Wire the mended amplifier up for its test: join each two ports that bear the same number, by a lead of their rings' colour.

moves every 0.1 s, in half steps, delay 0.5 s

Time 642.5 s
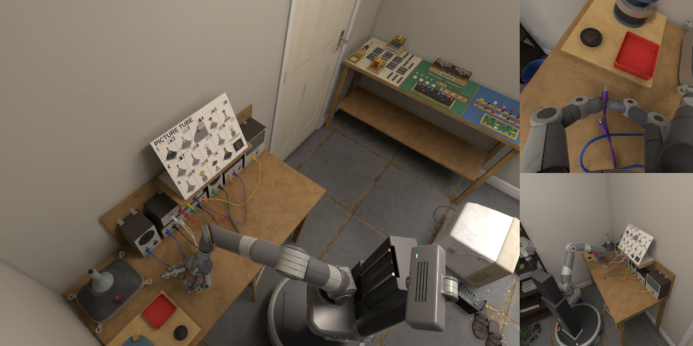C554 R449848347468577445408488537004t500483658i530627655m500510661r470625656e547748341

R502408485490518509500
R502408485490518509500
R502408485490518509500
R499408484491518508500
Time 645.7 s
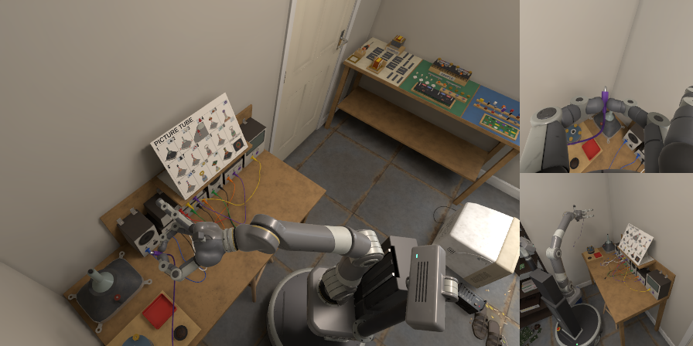C554 R449694327404526491487486598003t500483658i530626655m500510661r470625656e599727346

hold
hold
hold
hold
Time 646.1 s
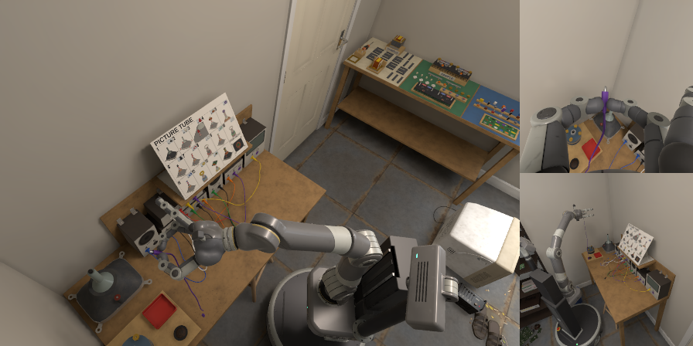C554 R449693327404526491487486598003t500483658i530626655m500510661r470625656e599727346

hold
hold
hold
hold
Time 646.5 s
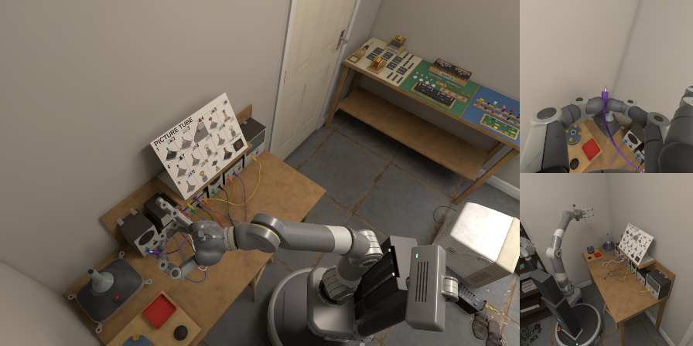C554 R449693327404526491487486598003t500483658i530626655m500510661r470625656e599727346

hold
hold
hold
hold
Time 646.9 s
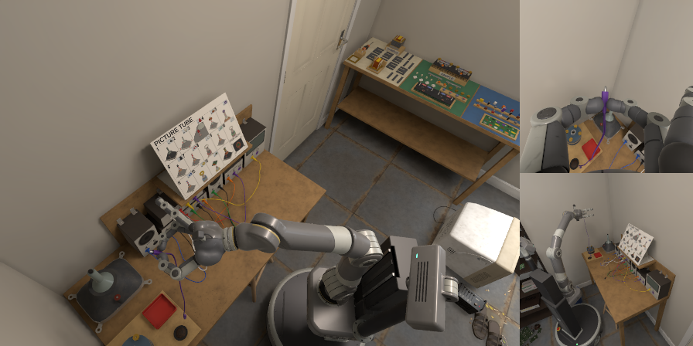C554 R449693327404526491487486598003t500483658i530626655m500510661r470625656e599727346

hold
hold
hold
hold
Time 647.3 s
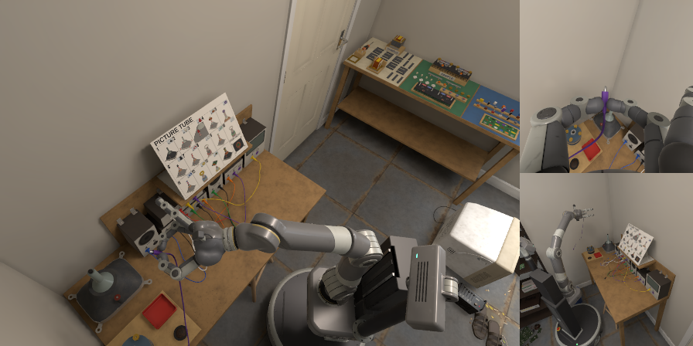C554 R449693327404526491487486598004t500483658i530626655m500510661r470625656e599727346

hold
hold
hold
hold
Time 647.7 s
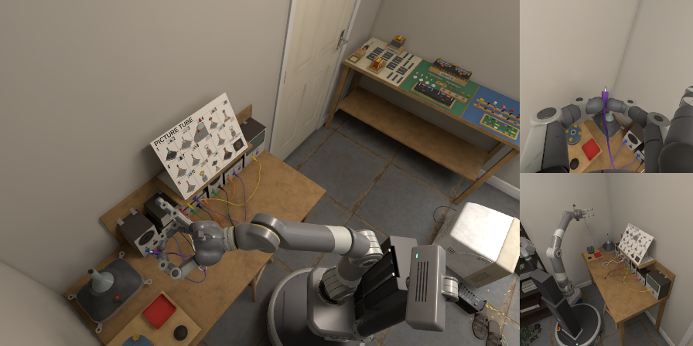C554 R449693327404526491487486598003t500483658i530626655m500510661r470625656e599727346

hold
hold
hold
hold
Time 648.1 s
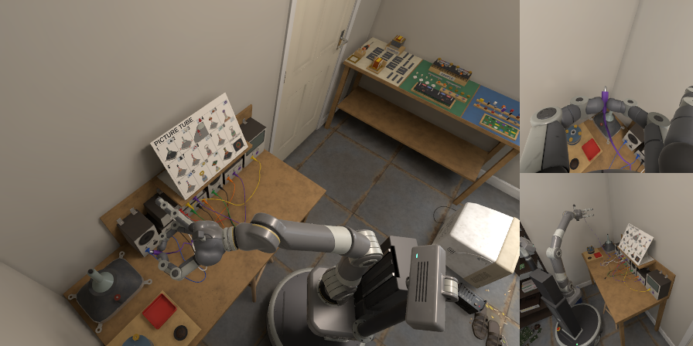C554 R449693327404526491487486598004t500483658i530626655m500510661r470625656e599727346

hold
hold
hold
hold
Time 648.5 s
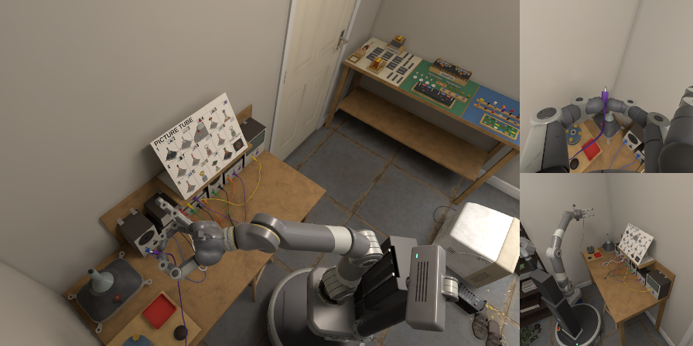C554 R449693327404526491487486598004t500483658i530626655m500510661r470625656e599727346

hold
hold
hold
hold
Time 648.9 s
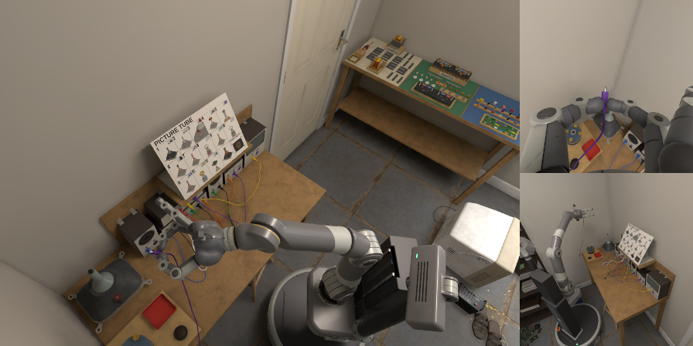C554 R449693327404526491487486598004t500483658i530626655m500510661r470625656e599727346

hold
hold
hold
hold
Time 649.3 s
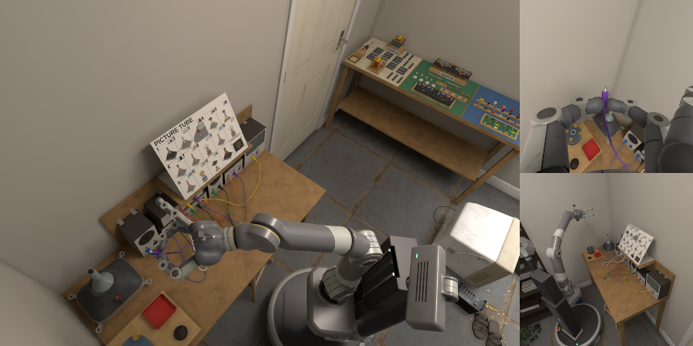C554 R449693327404526491487486598004t500483658i530626655m500510661r470625656e599727346

hold
hold
hold
hold
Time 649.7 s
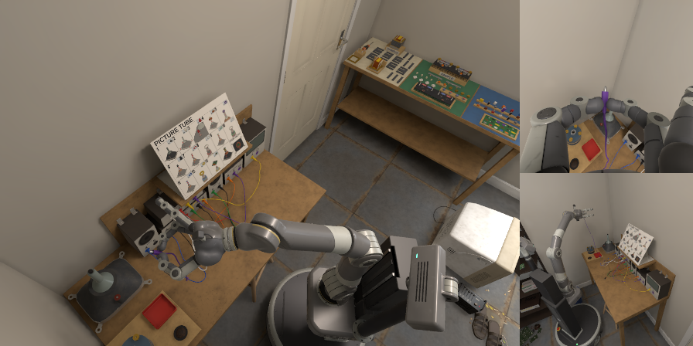C554 R449693327404526491487486598004t500483658i530626655m500510661r470625656e599727346

hold
hold
hold
hold
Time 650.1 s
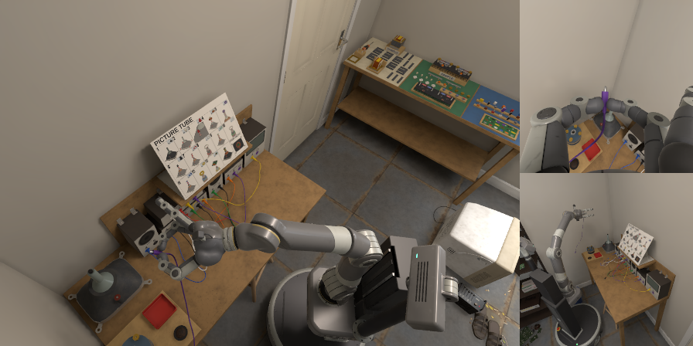C554 R449693327404526491487486598004t500483658i530626655m500510661r470625656e599727346

hold
hold
hold
hold
